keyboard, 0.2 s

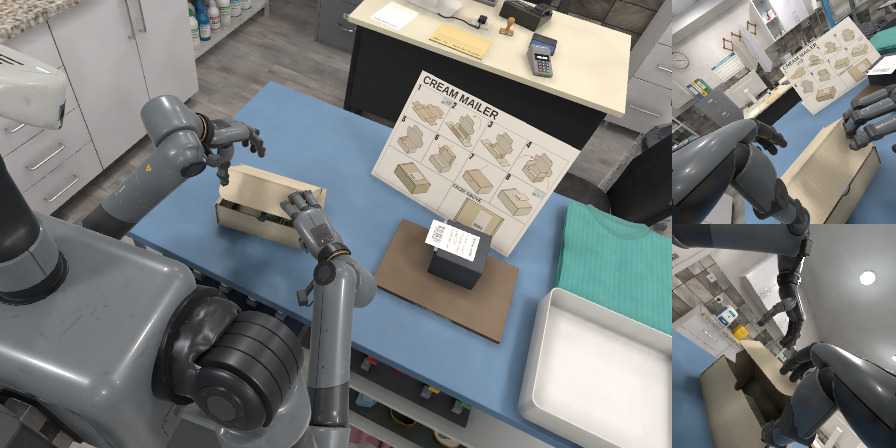R 9 776 619, -26 67 69, -42 -73 55, 70, tips 17 4 123, 27 90 125, 6 90 125, -17 92 121. L -115 696 699, 14 99 9, -57 16 -80, 84, tips 17 3 124, 28 -97 125, 6 -97 125, -17 -97 121. Base. Camera 1767, 9 78 62, 99 -12 0

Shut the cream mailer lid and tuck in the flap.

R> x1 L> d29 r5 w11 k8 q7 j5
